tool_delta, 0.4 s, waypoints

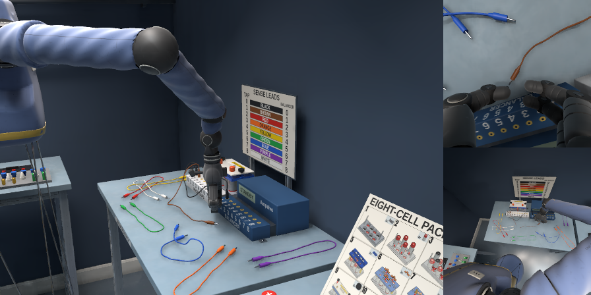R -39 632 1557, 2 100 0, 1 0 100, 22, tips 0 -23 158, 15 22 160, -15 21 160. Base. Camera 690, -1 25 97, 100 2 0

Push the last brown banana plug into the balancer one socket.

R516502514502500530501t500500500i500500500m500500499 B500500500
